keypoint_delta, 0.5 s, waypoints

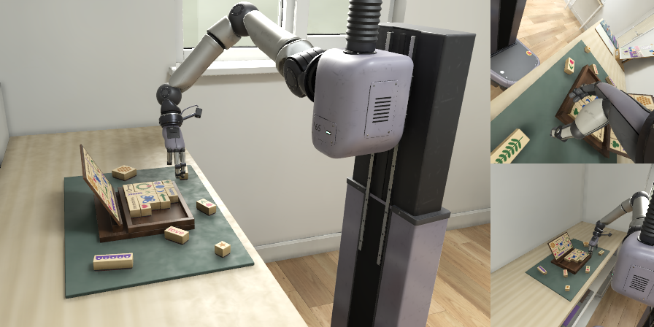R -171 506 1226, -2 100 9, 24 10 -97, 63, tips 13 2 104, 20 77 105, 5 77 105, -8 34 55. Base. Camera 580, 1 37 93, 100 -3 0

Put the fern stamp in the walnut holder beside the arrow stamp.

R498520598511509482500493470t500499500i500499500m500500500r500500500 B500500500
